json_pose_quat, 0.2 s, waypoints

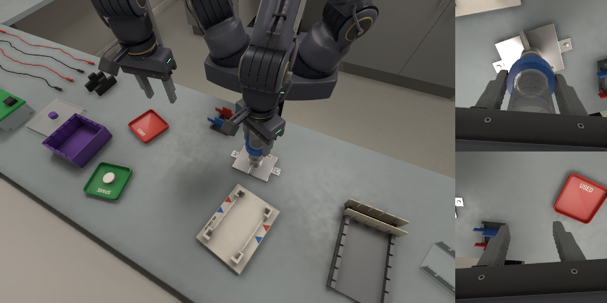R 427 -220 195, 0 0 -100, -4 -100 0, 54. L 451 33 104, 0 0 -100, -58 -82 0, 57. Base. Camera 772 76 579, -50 -19 -85, -28 96 -6
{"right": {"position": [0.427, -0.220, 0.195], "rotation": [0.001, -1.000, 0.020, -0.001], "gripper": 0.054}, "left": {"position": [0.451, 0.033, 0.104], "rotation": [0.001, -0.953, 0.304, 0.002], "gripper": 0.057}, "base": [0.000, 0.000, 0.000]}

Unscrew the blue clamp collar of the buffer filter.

{"left": {"position": [0.451, 0.032, 0.104], "rotation": [0.001, -0.952, 0.307, 0.002], "gripper": 0.072}}
